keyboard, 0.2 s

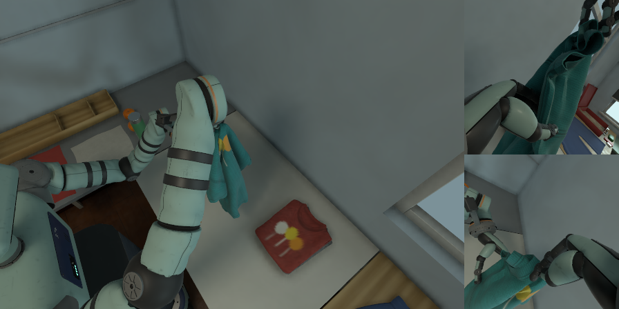R -55 456 389, 0 100 0, 17 0 99, 0, tips 8 43 101, 16 27 98, 2 50 109. L -86 601 390, 34 20 -92, -94 0 -35, 25, tips 13 -20 105, 18 -57 105, 4 -58 105. Base. Camera 980, -2 83 56, 100 3 0

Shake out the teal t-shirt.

L> x9 thumb 0 -3 0 index 0 3 0 middle 0 2 0
